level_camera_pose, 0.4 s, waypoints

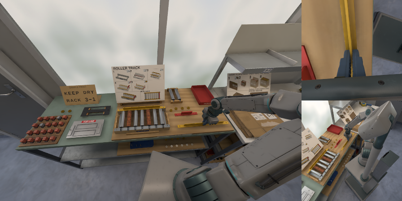R 395 661 372, 0 100 -1, 8 -1 -100, 3. Base. Head 18 48. Camera 733, 0 74 67, 100 0 0
R599665343500600499508499400003 B500500500 E500500

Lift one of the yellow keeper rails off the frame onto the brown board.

R598673343500600500508500400000
